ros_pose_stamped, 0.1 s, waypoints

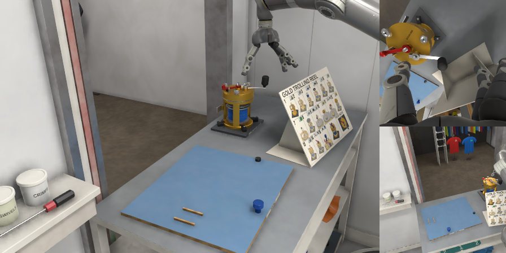R 711 -153 1072, -6 6 -100, -74 -67 0, 152, tips 0 -91 176, 30 125 157, 0 89 178, -30 124 157. Base. Camera 98 1320 1522, 52 -75 -41, -83 -56 -4
pose: {position: {x: 0.7112, y: -0.1528, z: 1.0716}, orientation: {x: -0.914, y: 0.404, z: 0.040, w: 0.015}}
gripper: {position: 0.1523}
thumb: {thumb_x: 0.0000, thumb_y: -0.0910, thumb_z: 0.1763}
index: {index_x: 0.0303, index_y: 0.1245, index_z: 0.1570}
middle: {middle_x: 0.0000, middle_y: 0.0894, middle_z: 0.1784}
ring: {ring_x: -0.0303, ring_y: 0.1244, ring_z: 0.1569}
base: {forward: 0.0000, left: 0.0000, turn_left: 0.000}

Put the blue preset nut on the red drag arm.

pose: {position: {x: 0.7112, y: -0.1528, z: 1.0756}, orientation: {x: -0.914, y: 0.404, z: 0.039, w: 0.015}}
gripper: {position: 0.1495}
thumb: {thumb_x: 0.0000, thumb_y: -0.0854, thumb_z: 0.1759}
index: {index_x: 0.0303, index_y: 0.1242, index_z: 0.1571}
middle: {middle_x: 0.0000, middle_y: 0.0829, middle_z: 0.1779}
ring: {ring_x: -0.0303, ring_y: 0.1241, ring_z: 0.1570}
base: {forward: 0.0000, left: 0.0000, turn_left: 0.001}
